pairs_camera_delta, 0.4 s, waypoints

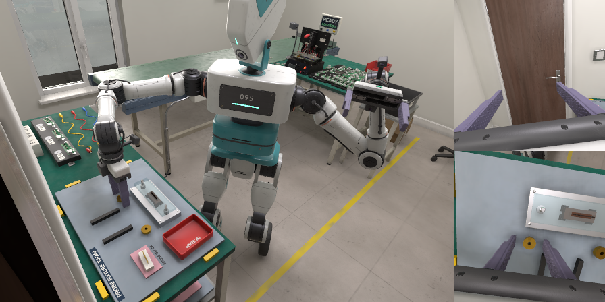R -361 157 928, -7 81 58, 67 46 -58, 64. L 381 -85 703, -42 56 -72, -91 -30 29, 128. Base. Camera 716, 7 -81 -58

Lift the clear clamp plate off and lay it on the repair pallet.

R: position x=+12 y=-47 z=-35 rotation rx=-0.5 ry=+4.6 rz=+3.3 | L: position x=+1 y=-1 z=+0
